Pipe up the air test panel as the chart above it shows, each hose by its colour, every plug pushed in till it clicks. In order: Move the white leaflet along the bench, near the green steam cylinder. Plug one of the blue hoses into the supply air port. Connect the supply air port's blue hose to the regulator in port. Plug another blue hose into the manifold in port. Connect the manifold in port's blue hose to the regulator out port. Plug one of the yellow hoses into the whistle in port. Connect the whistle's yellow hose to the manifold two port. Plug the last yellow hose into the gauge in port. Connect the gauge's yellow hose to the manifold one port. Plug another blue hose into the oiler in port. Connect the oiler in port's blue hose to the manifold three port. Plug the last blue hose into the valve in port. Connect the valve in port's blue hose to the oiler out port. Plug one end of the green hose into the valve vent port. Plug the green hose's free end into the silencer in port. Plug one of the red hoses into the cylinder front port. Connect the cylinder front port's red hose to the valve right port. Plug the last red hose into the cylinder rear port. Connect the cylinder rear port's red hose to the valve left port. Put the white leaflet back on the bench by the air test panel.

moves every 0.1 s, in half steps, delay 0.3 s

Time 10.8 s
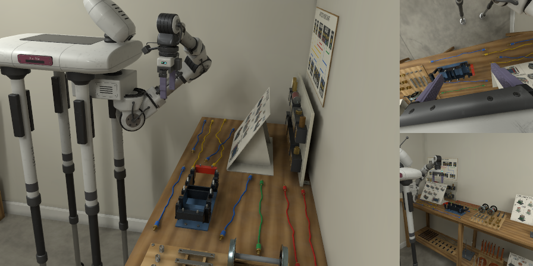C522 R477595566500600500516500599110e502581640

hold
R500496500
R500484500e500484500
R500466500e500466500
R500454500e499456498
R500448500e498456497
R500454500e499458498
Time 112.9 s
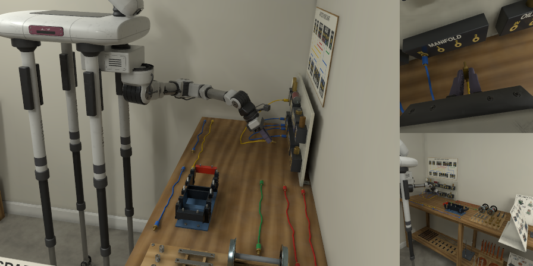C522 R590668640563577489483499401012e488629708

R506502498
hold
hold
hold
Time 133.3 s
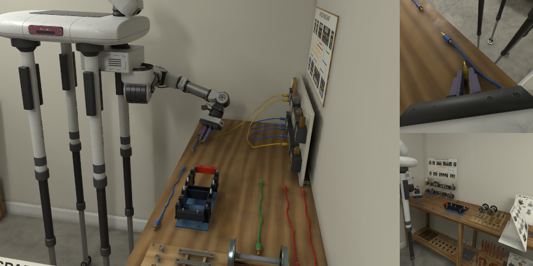C522 R510682666459576450422500563012e450619723

R499482498
R508462497500496500500
R518450497500488500500
R537458491500472500500
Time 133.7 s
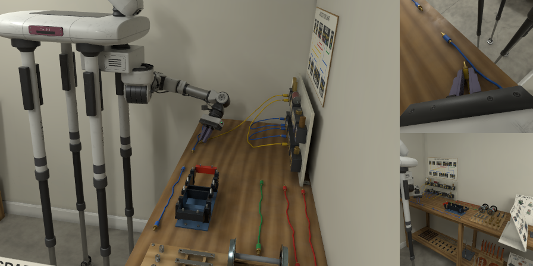C522 R509681666459576450422500563012e449624723

R556470485500456500500
R568478482500448500500e497514500
R571482482500446500500
R572484484499446498500
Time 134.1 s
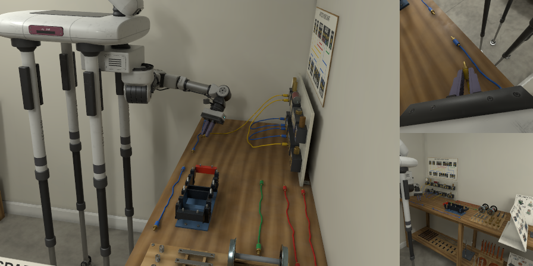C522 R515672664467577445414500551012e449621723

R573484485499446498500
R573486485499444498500
R573488485499444498500
R572490488500446497500
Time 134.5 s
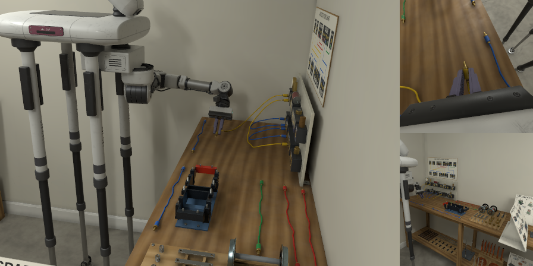C522 R530668661491577436401499514012e450622723

R572492488502446499500
R572494488500446500500
R574496490499446498500
R572498491500446497500
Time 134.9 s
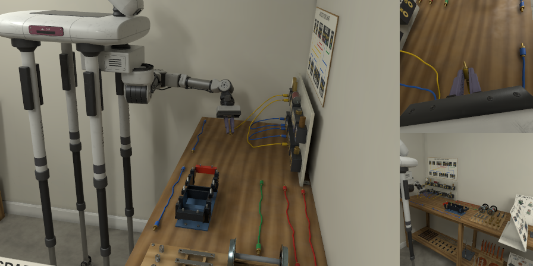C522 R546666658517577438404500473012e452619723

R572500491502446499500
R570500492502444499500
R570502492502444499500
R569504493502446499500
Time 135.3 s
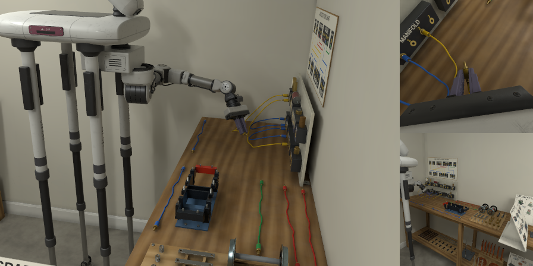C522 R562665656540577450422499437012e458610722

R567506492502448499500
R566508493502448499500
R565508496502452499500
R560510495502466499500e562510471
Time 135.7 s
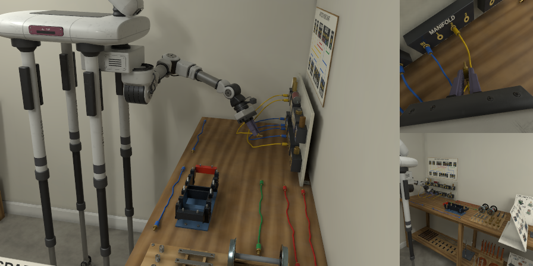C522 R577665654556577470453499412012e472597716

R554512494502480499500e552514476
R540510494e536512482
R527506496e522506487
R513504498
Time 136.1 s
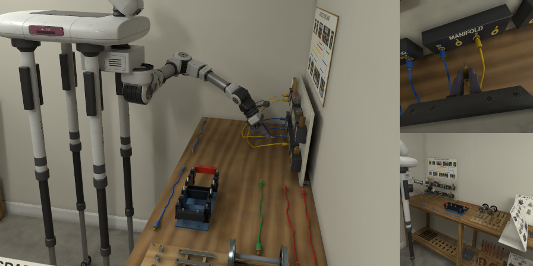C522 R590668653563577488481500402012e485598710

R507502500
hold
hold
hold
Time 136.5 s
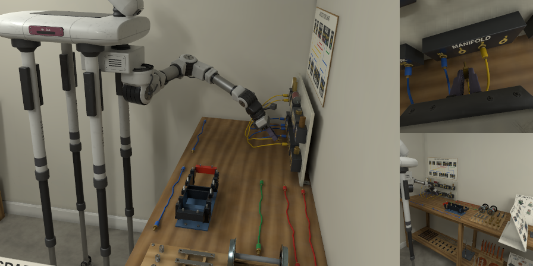C522 R596669652563577489483500401012e488599708

R509500499
R519500496499500498500
R525500497
R525498497500498497500
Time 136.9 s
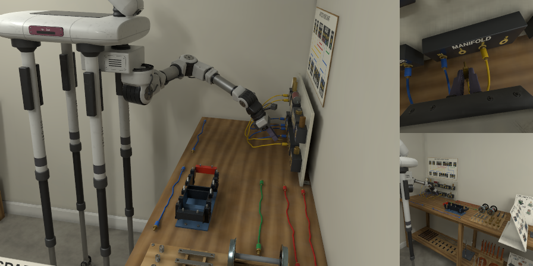C522 R596669652563577489483500401012e489599708

R523498498
R521500495
R521500495
R522500497
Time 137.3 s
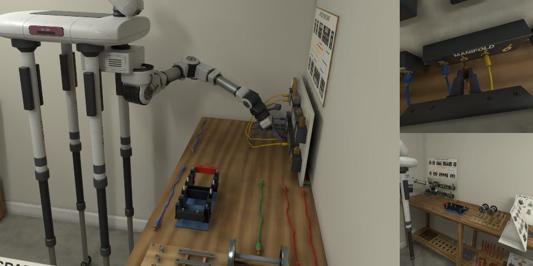C522 R602669651564576490484500401012e492601706

R527502496
R527502496
R525502497
hold
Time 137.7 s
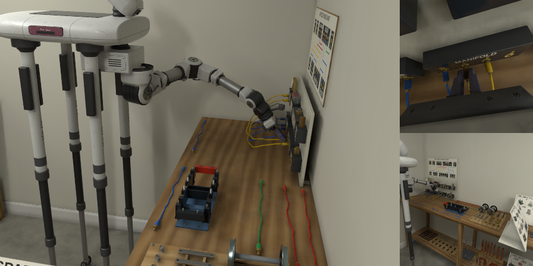C522 R605669651563577490484500401012e495601704

R513502498
R509502499
R504502499
R500502500
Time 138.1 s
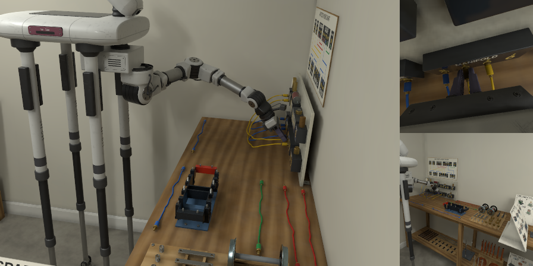C522 R605669650563577490484500401012e496601703

hold
hold
R500500500499502498513
hold
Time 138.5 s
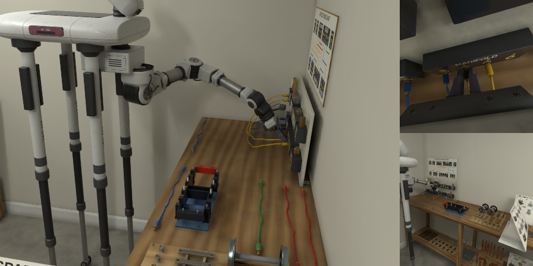C522 R605669650564576490484500401012e495602704

R500500500500500500500
hold
hold
hold
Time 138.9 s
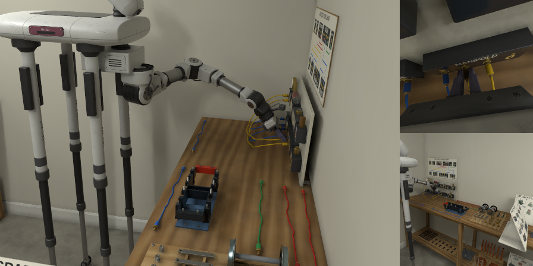C522 R605669650565576489484500401023e495602704

R498498501
R491490501
R482476503
R471462504500502500500
R459456504500506500500
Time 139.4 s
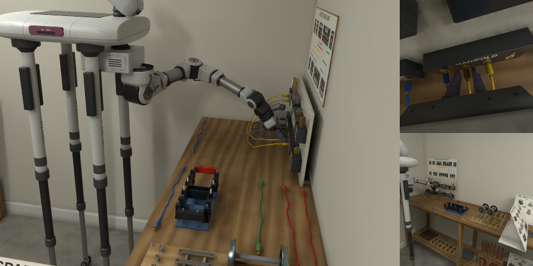C522 R604667651565576490484500401025e494601704

R439462504498520501500
R420470500498536501500
R404480499500546500500
R397486497500550500500
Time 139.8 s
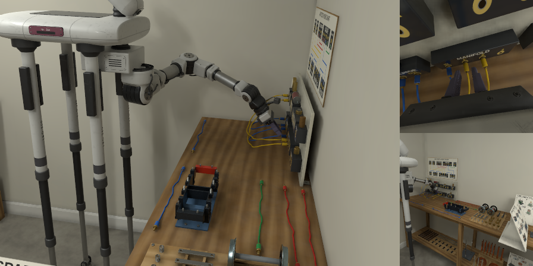C522 R595660651564576485477500403025e486595709

R396490498500554503500
R394492496500554503500
R393496497498554501500
R391498498500554500500
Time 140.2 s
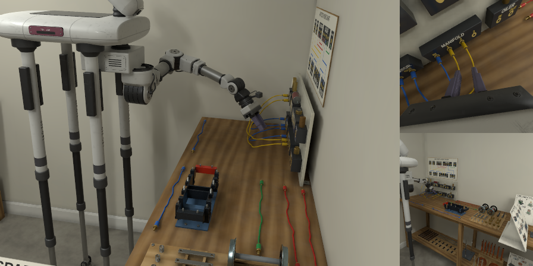C522 R574656651554576464444500417025e467596718

R391500498500554500500
R390504500500556503500
R390508500500556503500
R390508500498554501500
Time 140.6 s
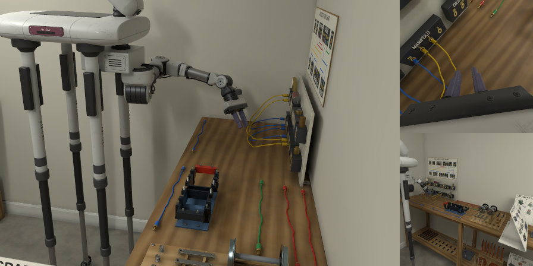C522 R551655651537576446417501444025e449607723

R389510502500554503500
R389514505501554502500
R390518504501554502500
R395522503500552503500
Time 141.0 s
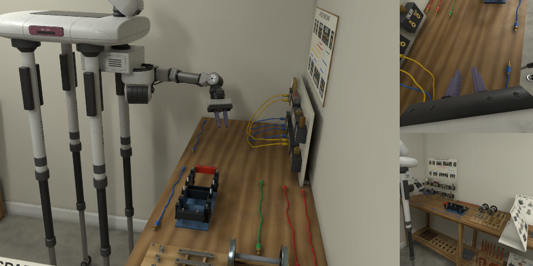C522 R527657651513576437402500481025e437616724

R416530503500542503500
R443540503500530500500
R471538504500516500500
R491530501
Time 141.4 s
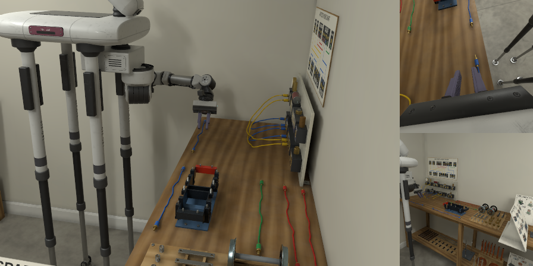C522 R506661652490576436401500516025e429621723

R498520501
R500510500
hold
hold
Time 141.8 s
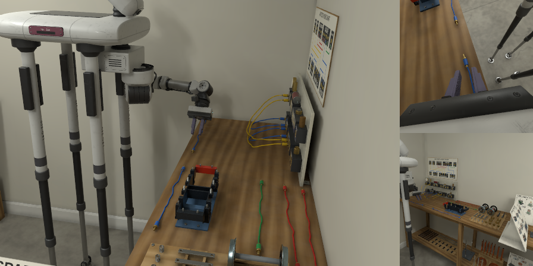C522 R502668652485576437403500523025e427625722

hold
R497514482500504500500
R493530463500506500500
R491542450501506502500
R490546448501506502500
